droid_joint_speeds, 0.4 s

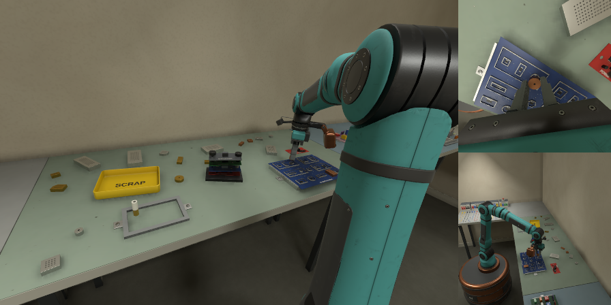R joints 49 8 101 0 71 98, 495 -500 56, 0 0 -100, 55 -84 0, 24. Base. Camera 80 244 436, 67 -60 -44, -64 -77 8

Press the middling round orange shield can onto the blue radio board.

[0.00, 0.00, 0.01, 0.00, -0.01, 0.00, 1.00, 0.000, 0.000, 0.000]
